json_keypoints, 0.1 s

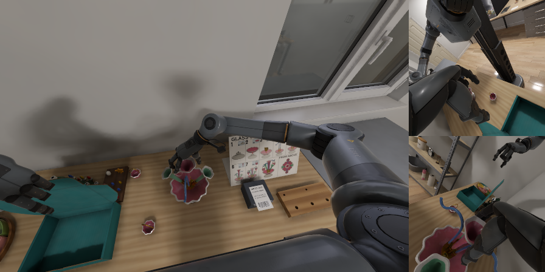R 444 6 271, -3 10 -99, -19 98 11, 92, tips 17 -9 123, 28 97 126, 6 102 125, -13 41 66. L 320 386 416, -1 0 -100, 46 89 0, 47, tips 17 -3 124, 27 -89 125, 6 -44 75, -13 -40 66. Base. Head -10 48. Camera 128 -14 798, 66 -12 -74, -18 -98 0
{"right": {"points": [447.8, -6.7, 390.0, 454.2, -49.0, 264.7, 433.4, 60.5, 276.8], "thumb": [17.0, -8.8, 123.1], "index": [28.2, 97.3, 126.1], "middle": [5.6, 102.2, 124.5], "ring": [-13.1, 40.6, 66.4]}, "left": {"points": [321.5, 385.9, 535.8, 335.8, 416.0, 415.7, 305.2, 356.4, 415.8], "thumb": [16.6, -3.2, 123.6], "index": [27.4, -89.3, 125.0], "middle": [5.6, -44.1, 74.9], "ring": [-13.1, -40.1, 66.3]}, "base": [0.0, 0.0, 0.000], "head": [-0.176, 0.838]}

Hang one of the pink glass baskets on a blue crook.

{"right": {"points": [447.9, -6.6, 399.9, 454.4, -48.9, 274.5, 433.5, 60.6, 286.6], "thumb": [16.9, -8.7, 123.1], "index": [29.0, 101.4, 124.7], "middle": [5.6, 102.1, 124.5], "ring": [-13.3, 40.6, 66.6]}, "left": {"points": [321.4, 385.8, 535.9, 335.7, 415.8, 415.8, 305.2, 356.3, 415.9], "thumb": [16.9, -2.8, 123.6], "index": [27.3, -89.8, 125.0], "middle": [5.6, -44.1, 75.0], "ring": [-13.4, -40.1, 65.6]}}
